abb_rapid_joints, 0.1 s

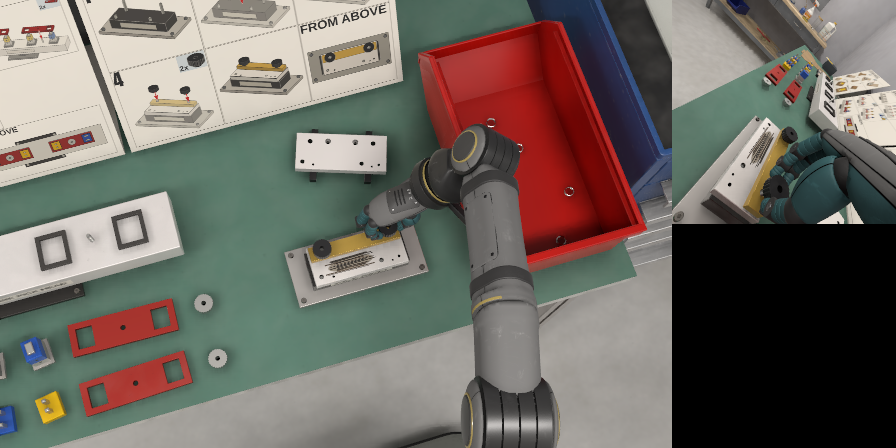R joints 21 27 5 79 35 82 -107, 497 -32 81, 0 0 -100, 13 99 0, 19, tips 12 22 104, 20 53 105, 5 54 106. Torso joints 408. Base. Camera 172 149 1264, 28 -9 -95, -29 -96 1
MoveAbsJ [21.0,27.4,4.6,79.4,34.6,81.9,-107.1], vmax, fine, tool0;
g_MoveTo 18.7;
Set_thumb [11.8,22.0,104.3];
Set_index [20.0,52.7,105.1];
Set_middle [5.1,53.9,105.7];
Set_torso [407.9];
Set_base [0.0,0.0,0.0];

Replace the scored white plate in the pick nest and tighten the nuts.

MoveAbsJ [21.0,24.5,3.8,82.3,36.0,78.7,-103.1], vmax, fine, tool0;
g_MoveTo 3.6;
Set_thumb [11.9,34.3,101.0];
Set_index [18.9,47.2,103.0];
Set_middle [4.9,46.3,102.7];
Set_base [-0.1,0.1,0.0];
